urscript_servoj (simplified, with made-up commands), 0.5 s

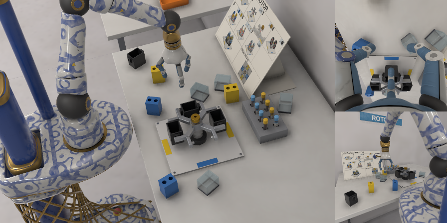R joints -64 24 -58 113 25 56 23, 443 111 1033, 0 -1 -100, 88 -48 1, 79, tips 0 -47 146, 42 24 146, -41 24 147. Torso joints 581. Base. Camera 187 -1286 2358, 10 68 -73, 96 -26 -11
servoj([-1.1193, 0.4269, -1.0129, 1.9792, 0.4311, 0.9700, 0.3968])
rq_move(113)
set_thumb([0.000, -0.047, 0.146])
set_index([0.042, 0.024, 0.146])
set_middle([-0.041, 0.024, 0.147])
set_torso([0.581])
set_base([0.000, 0.000, 0.0000])

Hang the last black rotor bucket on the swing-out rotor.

servoj([-1.4707, 0.5187, -1.0477, 1.9487, 0.5434, 0.9918, 0.9862])
set_thumb([0.000, -0.048, 0.146])
set_index([0.042, 0.023, 0.146])
set_base([0.000, 0.000, 0.0001])
